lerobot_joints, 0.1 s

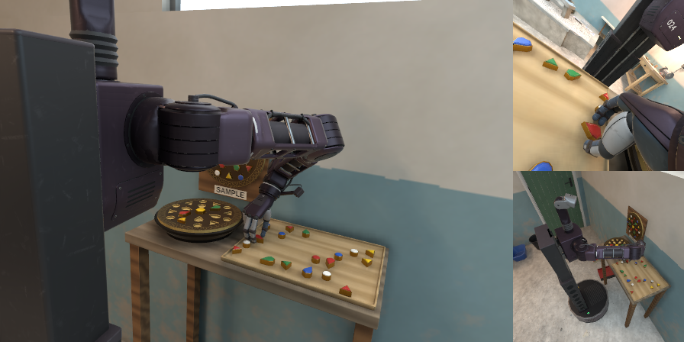R joints 90 35 -122 78 130 -79 -129, 430 -168 21, 0 0 -100, -93 38 0, 32, tips 13 17 104, 20 62 106, 5 62 106, -8 34 55, -18 32 50. Torso joints 677. Base. Camera -351 -411 422, 92 31 -25, 33 -94 7
{"j1.pos": 89.7, "j2.pos": 35.1, "j3.pos": -121.8, "j4.pos": 78.3, "j5.pos": 130.2, "j6.pos": -79.3, "j7.pos": -128.6, "grip.pos": 40, "thumb_x.pos": 12.7, "thumb_y.pos": 17.0, "thumb_z.pos": 104.5, "index_x.pos": 20.1, "index_y.pos": 61.5, "index_z.pos": 105.5, "middle_x.pos": 5.2, "middle_y.pos": 61.7, "middle_z.pos": 105.5, "ring_x.pos": -8.4, "ring_y.pos": 34.3, "ring_z.pos": 54.9, "little_x.pos": -18.2, "little_y.pos": 32.5, "little_z.pos": 49.5, "t1.pos": 677.3, "forward.pos": 0.0, "left.pos": 0.0, "turn_left.pos": 0.0}

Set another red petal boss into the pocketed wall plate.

{"j1.pos": 89.7, "j2.pos": 35.1, "j3.pos": -121.8, "j4.pos": 78.4, "j5.pos": 130.2, "j6.pos": -79.3, "j7.pos": -128.6, "grip.pos": 27, "thumb_x.pos": 12.7, "thumb_y.pos": 22.0, "thumb_z.pos": 104.5, "index_x.pos": 20.1, "index_y.pos": 55.5, "index_z.pos": 105.5, "middle_x.pos": 5.2, "middle_y.pos": 55.7, "middle_z.pos": 105.5, "ring_x.pos": -8.5, "ring_y.pos": 34.4, "ring_z.pos": 54.4, "little_x.pos": -18.0, "little_y.pos": 32.6, "little_z.pos": 49.2, "t1.pos": 677.3, "forward.pos": -0.1, "left.pos": -0.1, "turn_left.pos": 0.0}
